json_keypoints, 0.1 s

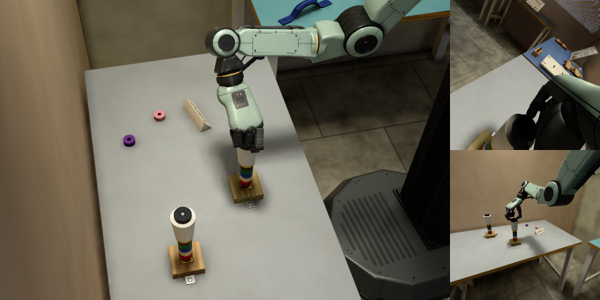R 634 59 1010, 1 0 -100, -7 100 0, 23, tips 22 27 128, 22 85 130, 8 52 89, -14 48 80. Camera 1012 1035 2228, -20 -61 -77, -95 30 1
{"arm": {"points": [632.9, 59.4, 1129.9, 635.3, 37.9, 1009.9, 632.1, 80.3, 1009.8], "thumb": [22.2, 26.7, 128.4], "index": [22.4, 84.7, 130.4], "middle": [8.2, 52.1, 89.4], "ring": [-13.8, 48.4, 79.7]}}

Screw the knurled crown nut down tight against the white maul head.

{"arm": {"points": [632.8, 59.8, 1129.9, 635.1, 40.2, 1009.9, 631.2, 78.4, 1009.8], "thumb": [22.2, 29.8, 128.4], "index": [22.4, 83.7, 130.4], "middle": [8.3, 52.1, 88.9], "ring": [-13.7, 48.5, 79.2]}}
